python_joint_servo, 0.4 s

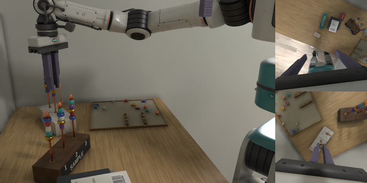R joints 52 67 -23 51 -121 104 40, 412 -678 147, 0 0 -100, 93 37 0, 15. L joints 130 2 -92 77 -50 98 -103, 369 -51 403, 0 0 -100, 0 -100 0, 128. Torso joints 382. Base. Camera 770 158 416, -63 -71 -32, -75 66 0
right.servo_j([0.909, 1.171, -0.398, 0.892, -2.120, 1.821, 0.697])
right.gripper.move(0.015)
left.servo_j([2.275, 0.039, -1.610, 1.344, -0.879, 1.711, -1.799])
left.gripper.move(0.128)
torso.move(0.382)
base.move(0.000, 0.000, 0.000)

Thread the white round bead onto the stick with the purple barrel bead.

right.servo_j([0.902, 1.165, -0.400, 0.882, -2.120, 1.808, 0.694])
right.gripper.move(0.028)
